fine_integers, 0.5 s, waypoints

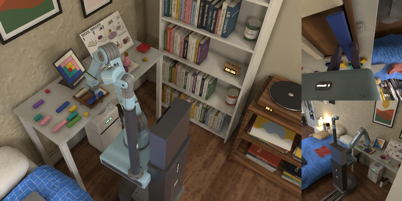R 468 -117 49, 0 0 -100, -100 8 0, 24. Base. Camera -537 758 1393, 37 -57 -73, -84 -54 -1
46791,-11658,4910,21334,-23042,47,2404,0,0,0

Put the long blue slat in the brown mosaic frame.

47033,-12201,3635,21434,-22949,47,21,3,0,0
